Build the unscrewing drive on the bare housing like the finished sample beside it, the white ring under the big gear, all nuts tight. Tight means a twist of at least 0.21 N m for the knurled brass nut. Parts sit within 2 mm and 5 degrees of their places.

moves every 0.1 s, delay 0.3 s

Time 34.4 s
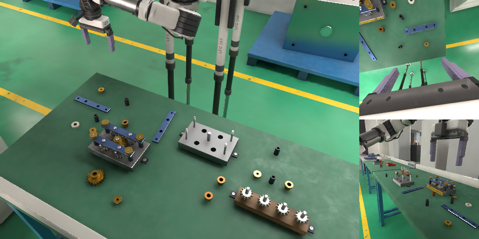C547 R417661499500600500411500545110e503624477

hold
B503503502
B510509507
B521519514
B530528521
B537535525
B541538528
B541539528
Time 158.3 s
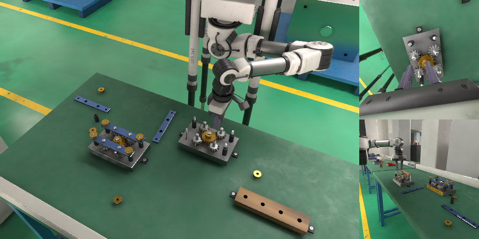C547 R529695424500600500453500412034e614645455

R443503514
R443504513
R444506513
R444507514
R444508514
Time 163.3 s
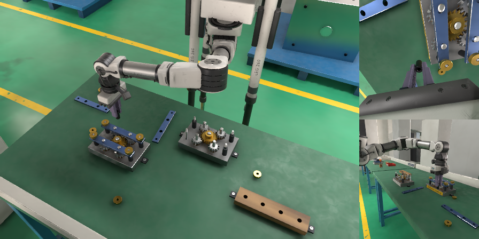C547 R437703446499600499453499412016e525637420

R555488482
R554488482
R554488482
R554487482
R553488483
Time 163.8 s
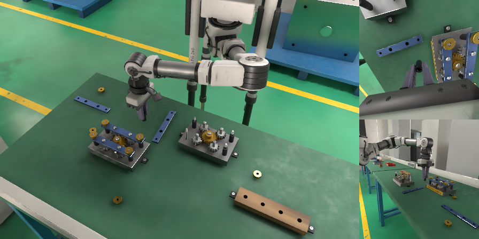C547 R465697436499600499453499412016e555635420

R550489484
R544492486
R535495488
R523503492
R513510495
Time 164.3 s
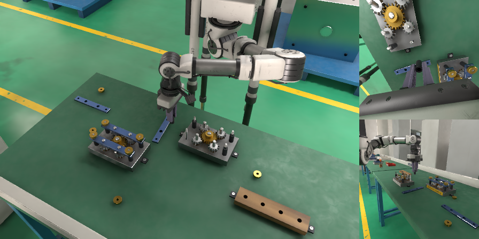C547 R491691427499600499453499412016e583635430

R506512498
R502509500
hold
hold
hold
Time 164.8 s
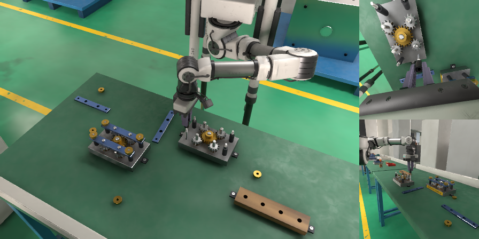C547 R503693423500600499453499412016e593638435

R499502500
R499503500
R499505500
R500507500
R500511500
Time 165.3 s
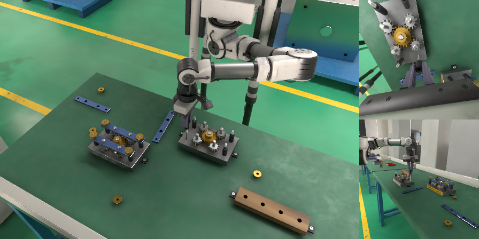C547 R502694423500600499453499412016e593639435

R500516500
R500521500
R500524501500501500500
R500524500
R500520500
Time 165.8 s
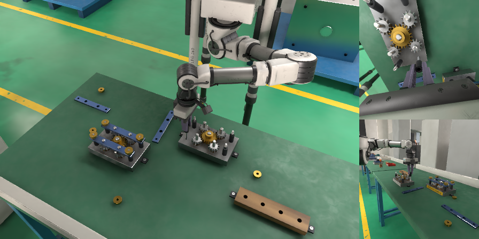C547 R502700423500600499453499412016e593641435

R500514500
R500509500
R500505500
hold
hold
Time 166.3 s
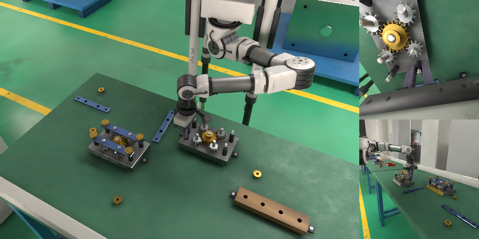C547 R502710423500600499453499412016e593645433

R500501500501500500511
hold
hold
hold
R500501500
hold
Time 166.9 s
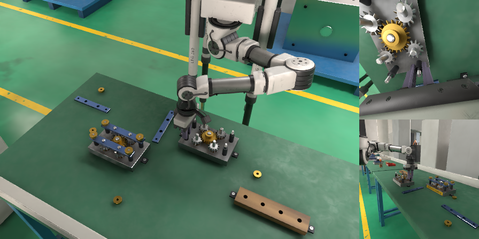C547 R502710423500600500453500412016e593646433

R500494500
R500484500
R500472500
R499464501500501500500
R497467503500505500515
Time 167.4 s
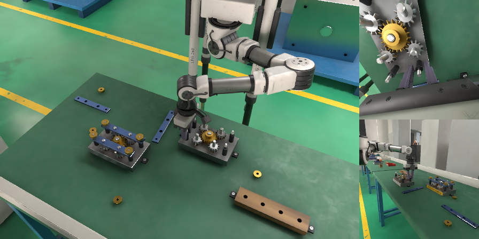C547 R502709423500600500453500412027e593646433

R494478506500512500500
R491491508500517500500
R490501510500519499500
R490506511500519499500
R490509511500520500500
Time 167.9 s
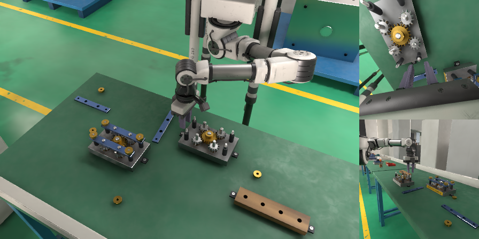C547 R501695425499600500443499418033e592640434

R490509510500520500500
R489510510500520500500
R489510510501519500500
R489510511501519500500
R490510510500520500500
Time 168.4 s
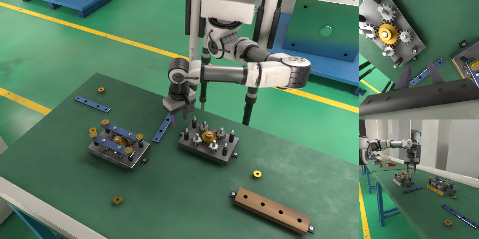C547 R496699430500600499419500442042e587642430

R490510511500520500500
R490510510500520500500
R490510510500520500500
R490510511500519500500
R490510511500519500500
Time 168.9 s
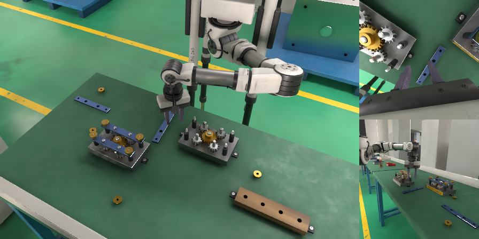C547 R490704436500600500404500473042e581646426

R490510510500519500500
R490511510500520500500
R489511510500520501500
R489512511500520500500
R491512510500518500500
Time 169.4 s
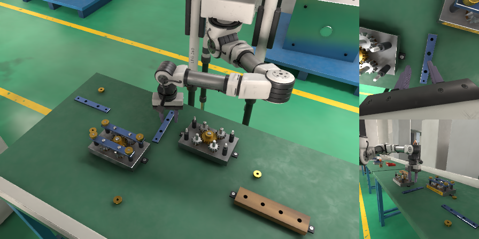C547 R486708441500600500400500504042e575650422

R492512508500514500500
R495509505500509500500
R498505502
R500501500500501500500
hold
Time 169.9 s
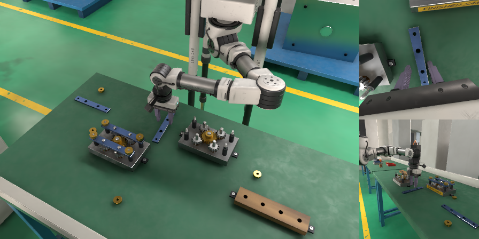C547 R481715446500600500406500535042e568654420

hold
R500511500e501510499
R500520501
R500520501
R499511500
hold
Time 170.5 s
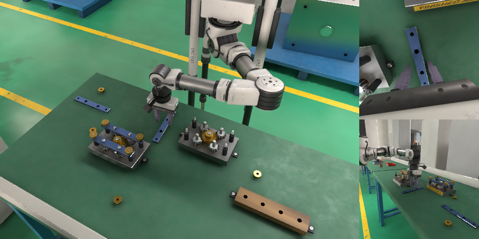C547 R480716446500600499408500539042e567655419

R500501500
hold
R500500500500500500475
hold
hold
hold
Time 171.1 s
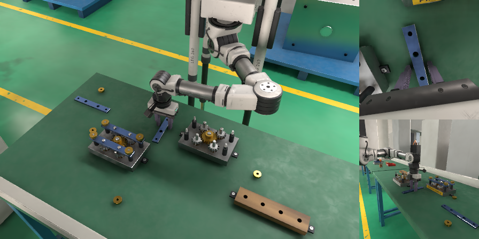C547 R480723446500600499408500538042e567659419

hold
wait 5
R502490499500498500500
R505479498500496500500
R511467496500490500500
R517462494500485500500
